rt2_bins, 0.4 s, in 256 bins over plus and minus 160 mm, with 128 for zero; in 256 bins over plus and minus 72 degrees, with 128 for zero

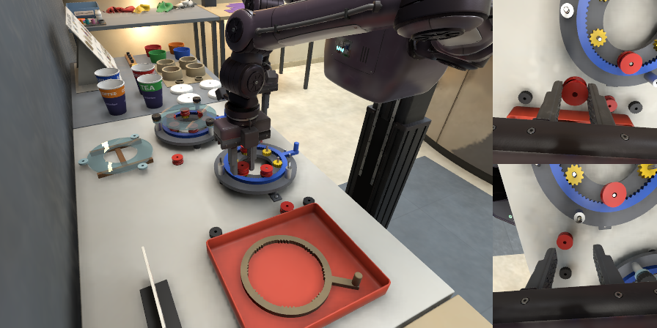R 341 -123 111, 0 0 -100, 100 0 0, 46. L 481 88 107, 0 0 -100, -100 -1 0, 31. Base. Camera 714 591 519, -35 -73 -59, -90 43 1

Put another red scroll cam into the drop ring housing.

0 114 114 86 128 128 128 149 107 85 113 128 128 128 219 128 128 128
